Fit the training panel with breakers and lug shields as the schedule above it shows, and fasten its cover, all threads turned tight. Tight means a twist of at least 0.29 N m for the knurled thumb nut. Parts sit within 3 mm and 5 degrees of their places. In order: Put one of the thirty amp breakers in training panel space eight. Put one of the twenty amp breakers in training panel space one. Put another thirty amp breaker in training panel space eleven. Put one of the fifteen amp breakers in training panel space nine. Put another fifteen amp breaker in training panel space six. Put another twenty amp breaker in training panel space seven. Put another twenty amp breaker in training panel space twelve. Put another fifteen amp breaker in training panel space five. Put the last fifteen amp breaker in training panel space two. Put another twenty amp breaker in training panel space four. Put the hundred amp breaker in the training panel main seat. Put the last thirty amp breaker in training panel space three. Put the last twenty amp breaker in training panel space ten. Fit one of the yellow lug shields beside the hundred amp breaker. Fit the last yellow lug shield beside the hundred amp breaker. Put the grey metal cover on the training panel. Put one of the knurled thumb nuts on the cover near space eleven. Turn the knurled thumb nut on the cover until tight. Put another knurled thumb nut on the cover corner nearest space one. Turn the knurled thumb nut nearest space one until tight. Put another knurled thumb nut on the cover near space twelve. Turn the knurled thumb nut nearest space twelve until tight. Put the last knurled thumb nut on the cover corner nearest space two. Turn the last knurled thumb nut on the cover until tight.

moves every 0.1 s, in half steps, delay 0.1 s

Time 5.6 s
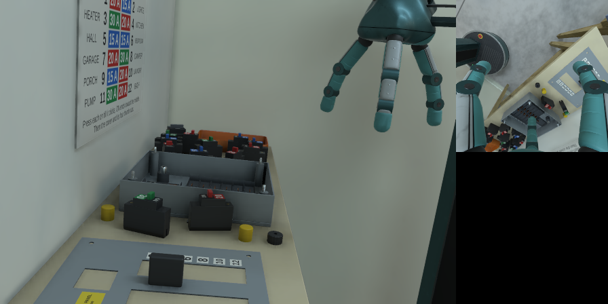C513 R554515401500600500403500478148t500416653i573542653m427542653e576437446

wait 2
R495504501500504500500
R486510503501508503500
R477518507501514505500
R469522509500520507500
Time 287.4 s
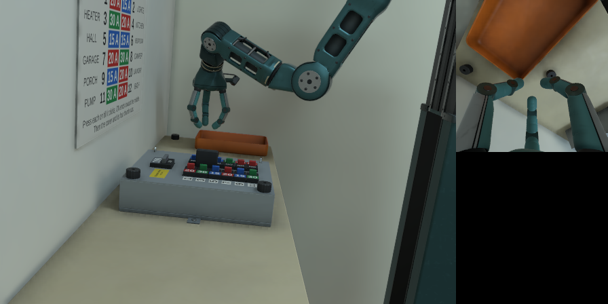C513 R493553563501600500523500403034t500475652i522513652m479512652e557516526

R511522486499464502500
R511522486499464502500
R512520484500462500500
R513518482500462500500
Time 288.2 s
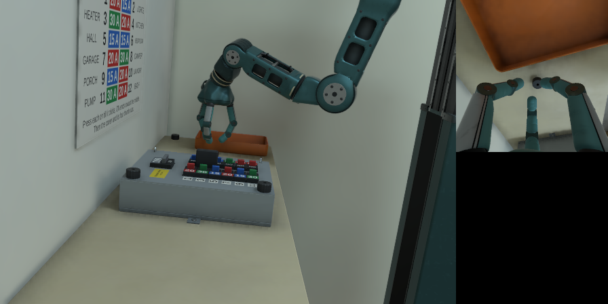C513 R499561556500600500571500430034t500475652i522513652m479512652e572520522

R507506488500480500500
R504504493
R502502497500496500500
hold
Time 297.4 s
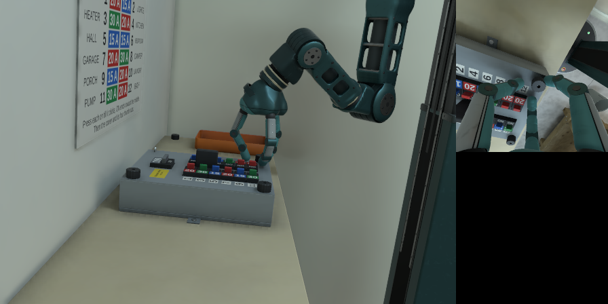C513 R526554483500600499598500479035t500475653i524514654m479512652e591522517

R520502533i496498498
R511502560i499500499
R512502570i501500500
R492500542t500506498
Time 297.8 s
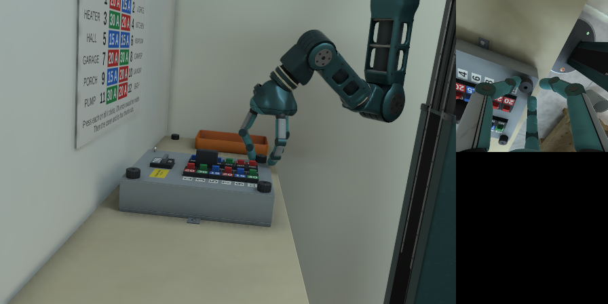C513 R529554492500600499598500479034t500473653i521512652m479512652e598522521

R461498503
R441500479
R431500471
R469502470
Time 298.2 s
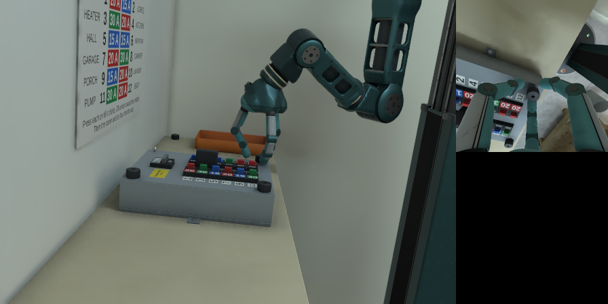C513 R520554490500600500598500479034t500476652i521512652m477514653e590522516

R520500466
R551498461
R561500457
R540498487i492495498
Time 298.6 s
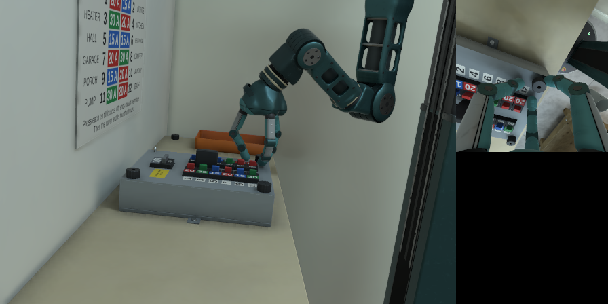C513 R526554483500600499598500479035t500476652i525514653m479512652e591522517

R521502531
R509502559i499499500
R510504573t500501500
R491502546
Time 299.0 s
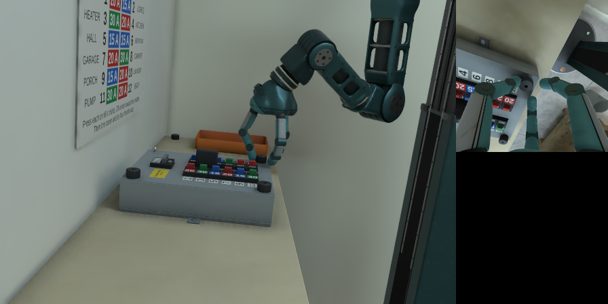C513 R529554492500600499598500479034t500473653i521512652m479512652e598522521

R463498504t500503499
R442498477
R432498469
R469502470
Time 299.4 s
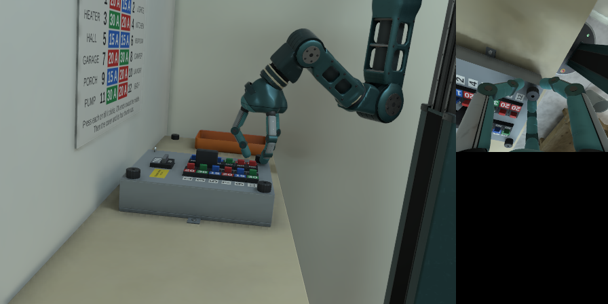C513 R520554490500600500598500479034t500476652i521512652m477514653e590522516

R518502466
R549498461
R562500455
R543500486t500499500i492495498
